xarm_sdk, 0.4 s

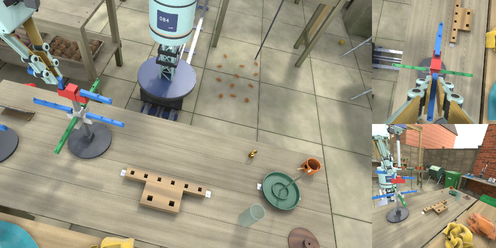R 986 -137 1166, 2 20 -98, 100 -1 2, 11. Base. Camera 1386 271 1679, -56 -1 -83, -20 97 12
arm.set_servo_cartesian([986.0, -137.4, 1166.1, 178.9, -11.6, 89.9])
arm.set_gripper_position(52)
base.move(0.0, 0.0, 0.0)

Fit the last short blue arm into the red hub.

arm.set_servo_cartesian([985.7, -138.5, 1156.0, 179.0, -11.6, 89.8])
arm.set_gripper_position(0)
base.move(0.1, 0.0, 0.0)
